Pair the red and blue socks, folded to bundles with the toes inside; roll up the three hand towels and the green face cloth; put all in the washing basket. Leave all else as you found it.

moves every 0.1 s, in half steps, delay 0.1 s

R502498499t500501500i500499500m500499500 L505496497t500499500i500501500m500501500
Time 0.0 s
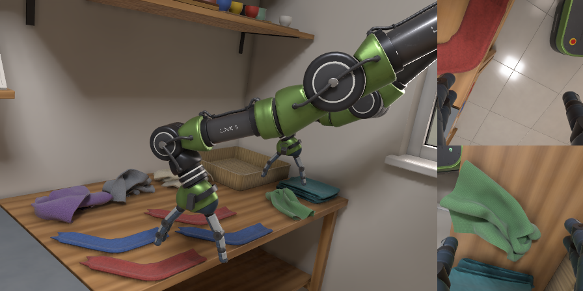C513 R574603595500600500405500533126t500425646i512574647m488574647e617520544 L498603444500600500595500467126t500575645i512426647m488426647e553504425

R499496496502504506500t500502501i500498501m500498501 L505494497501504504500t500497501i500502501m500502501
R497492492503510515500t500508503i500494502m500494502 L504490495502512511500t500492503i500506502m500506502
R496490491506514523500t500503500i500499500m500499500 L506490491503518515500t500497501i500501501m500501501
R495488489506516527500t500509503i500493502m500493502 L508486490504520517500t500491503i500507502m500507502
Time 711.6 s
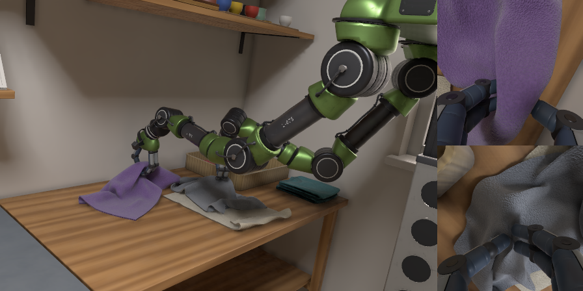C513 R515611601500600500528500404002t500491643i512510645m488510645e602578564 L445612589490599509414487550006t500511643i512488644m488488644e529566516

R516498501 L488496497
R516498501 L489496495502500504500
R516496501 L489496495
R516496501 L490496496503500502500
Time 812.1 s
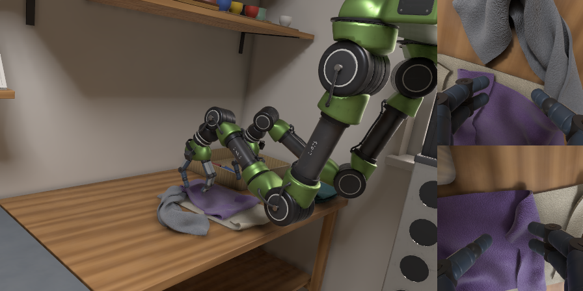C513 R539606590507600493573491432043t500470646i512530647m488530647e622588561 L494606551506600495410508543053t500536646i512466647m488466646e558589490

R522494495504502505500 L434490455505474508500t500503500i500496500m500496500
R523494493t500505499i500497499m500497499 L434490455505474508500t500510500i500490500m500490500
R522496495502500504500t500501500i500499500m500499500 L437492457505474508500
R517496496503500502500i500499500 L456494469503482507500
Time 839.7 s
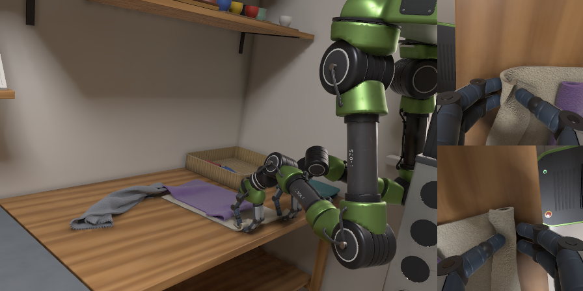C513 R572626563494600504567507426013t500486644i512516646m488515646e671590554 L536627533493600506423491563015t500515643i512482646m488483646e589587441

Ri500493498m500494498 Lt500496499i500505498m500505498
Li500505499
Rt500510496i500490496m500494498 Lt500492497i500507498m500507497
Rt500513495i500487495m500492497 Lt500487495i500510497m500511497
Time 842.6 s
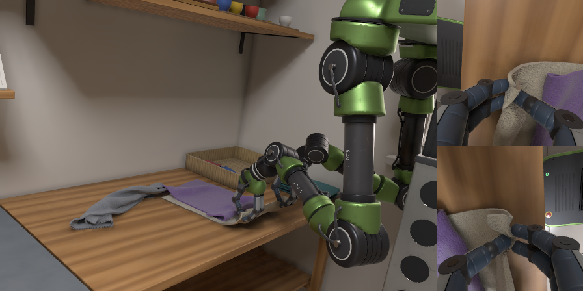C513 R570616565494600506570509429000t500493642i512509645m488508644e666591554 L536620534494600506420492559001t500509642i512491644m488490644e587588445

R477458521 L483470515501500503500
R476458523 L486472515
R476458523502500501500 L485472516
R474460522 L483472515
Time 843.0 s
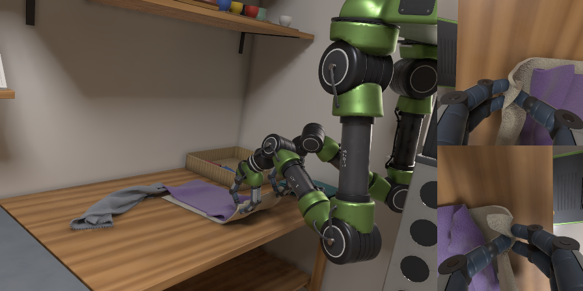C513 R565608569494600507570509429000t500493642i512509645m488508644e658592553 L533614537493600506420491559001t500509642i512491644m488490644e585590450

R473462523502500504500 L481470519502500501500
R471462527 L478470519
R470464528 L477472521503500502500
R467464529503500502500 L477472521
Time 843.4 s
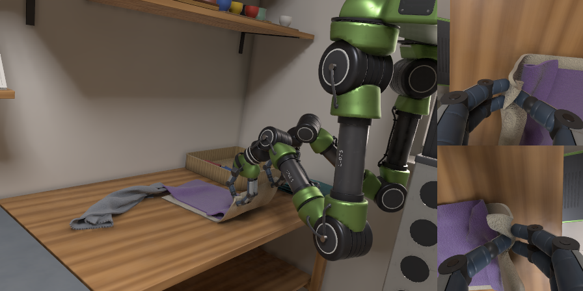C513 R561602573493599507570510429000t500493642i512509645m488508644e650593553 L530610540493600507420490559001t500509642i512491644m488490644e583591456

R469464530 L477472521502500504500
R469464530503500502500 L477472521
R469464530502500504500 L477472521
R467466529 L476472523503500502500
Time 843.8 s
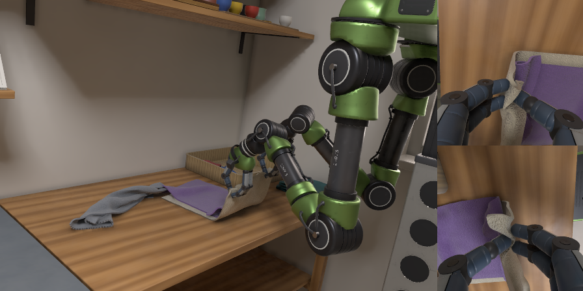C513 R555596578492599509570512429000t500493642i512509645m488508644e641592554 L526605544492599508420489559001t500509642i512491644m488490644e580592463

R467468529502500504500 L476472523
R469470530 L473474523502500504500
R469472530503500502500 L473474523
R469472530 L473474523
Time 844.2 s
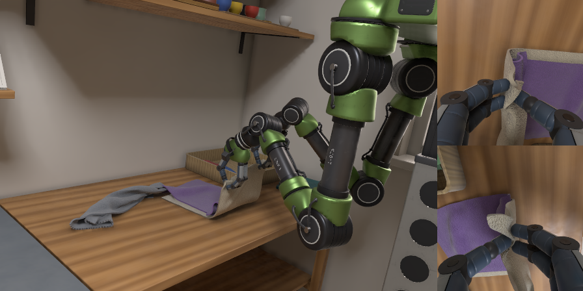C513 R549590583490599510570514430000t500493642i512509645m488508644e633591555 L521600548491599509420487559001t500509642i512491644m488490644e576593470

R470474528503500502500 L475474524503500502500
R470474528502500504500 L474474526
R469474530 L475474524502500504500
R470474528502500504500 L474474522
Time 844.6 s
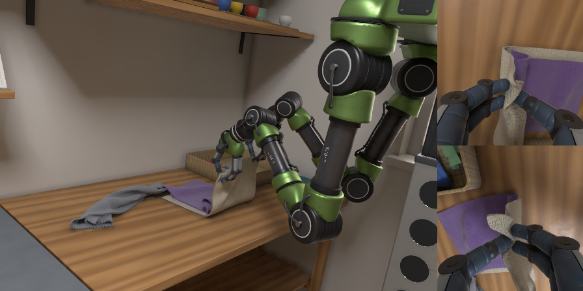C513 R543585589489599511569516430000t500493642i512509645m488508644e625589558 L516595553489599510420485558001t500509642i512491644m488490644e572592476

R479480518 L483482515i500513494
L491490506502500501500
R499496502 L499496502
hold
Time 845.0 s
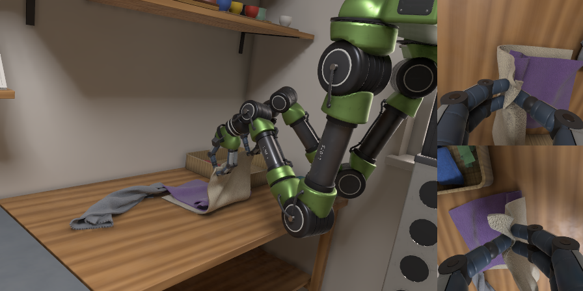C513 R538582593488599512569517430000t500493642i512509645m488508644e620588559 L512592556488599511420484558001t500509642i512491644m488490644e569592481

hold
hold
hold
hold
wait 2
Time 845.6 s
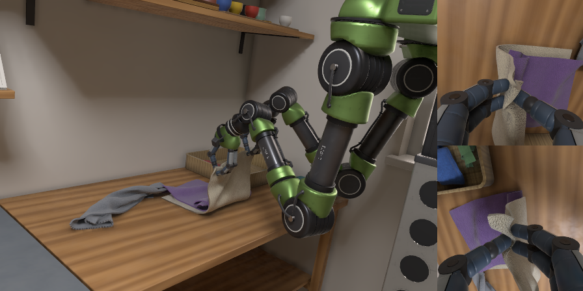C513 R538582593487598512569517430000t500493642i512509645m488508644e620588559 L512592556488599511420484558001t500509642i512491644m488490644e569592481

R491492511 L490492508
R479484522502500501500 L478484519501500503500
R469480530 L470478528502500504500
R466478531502500504500i500485493m500485493 L466476531
R466478531502500504500 L467476529502500504500
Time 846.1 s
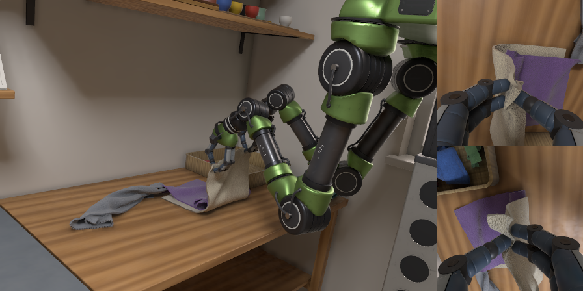C513 R535580596487598512569518430000t500493642i512509645m488508645e617586561 L509590559487598512421483558001t500509642i512491644m488490644e567591485

R466478531502500504500 L468476527502500504500
R466478531502500504500 L470476528504500505500
R466478531502500504500 L469476530
R467478533502500504500 L467476529504500505500
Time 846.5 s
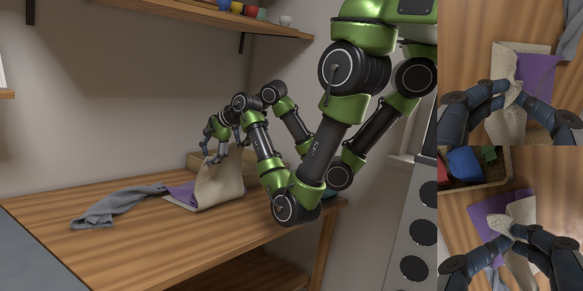C513 R529577601485598513569520430000t500493642i512509645m488508644e610583564 L503586564485598513421480558001t500509642i512491644m488490644e562589491

R465478532502500504500 L467476529
R465480532504500505500 L467480529504500505500
R465482532504500505500 L469482530
R467486533504500505500 L469482530504500505500
